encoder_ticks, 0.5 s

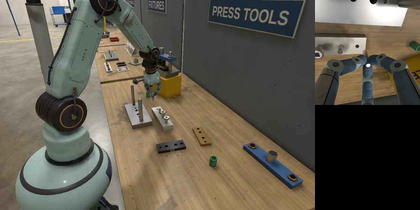R joints -34 23 112 9 30 -38, 399 309 130, 10 21 -97, 41 88 23, 5, tips 0 -11 146, 9 5 146, -9 5 146. Torso joints 319. Base. Camera 124 -617 608, 27 83 -50, 95 -32 -2
1657,2308,3320,2148,2395,1616,5,0,-11,146,9,5,146,-9,5,146,319,0,0,2048

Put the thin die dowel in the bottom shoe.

1538,2275,3342,2127,2462,1498,0,0,-3,143,-2,0,140,2,-1,140,319,0,0,2048
